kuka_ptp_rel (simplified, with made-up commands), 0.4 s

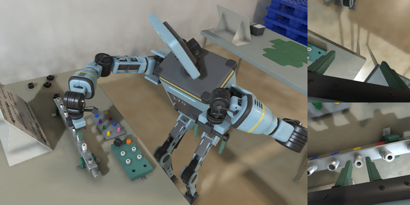R joints 136 26 -105 62 -75 88 -131, 652 -225 102, -1 0 -100, 26 97 0, 33. L joints 159 63 -92 120 120 -107 62, 382 290 257, 0 1 -100, 0 100 1, 110. Torso joints 323. Base. Camera 1110 589 994, -62 -51 -60, -68 73 8

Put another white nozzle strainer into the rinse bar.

R: PTP_REL {A1 2.18, A2 -2.15, A3 1.59, A4 4.97, A5 0.94, A6 1.46, A7 7.22}
